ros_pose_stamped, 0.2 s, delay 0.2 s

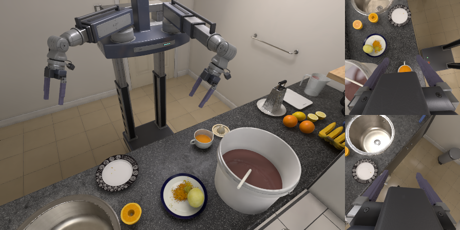R 355 -614 343, 30 -41 -86, -82 -57 -1, 80. L 658 -52 341, -5 -48 -87, -99 11 0, 80. Camera 1210 -509 870, -64 39 -66, 50 87 2
right_pose: {position: {x: 0.3549, y: -0.6140, z: 0.3434}, orientation: {x: 0.855, y: -0.447, z: 0.234, w: 0.118}}
right_gripper: {position: 0.0800}
left_pose: {position: {x: 0.6578, y: -0.0521, z: 0.3413}, orientation: {x: 0.646, y: -0.721, z: 0.168, w: 0.188}}
left_gripper: {position: 0.0800}

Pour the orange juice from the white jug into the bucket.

right_pose: {position: {x: 0.3490, y: -0.6156, z: 0.3439}, orientation: {x: 0.852, y: -0.451, z: 0.235, w: 0.124}}
left_pose: {position: {x: 0.6553, y: -0.0535, z: 0.3422}, orientation: {x: 0.638, y: -0.725, z: 0.171, w: 0.195}}
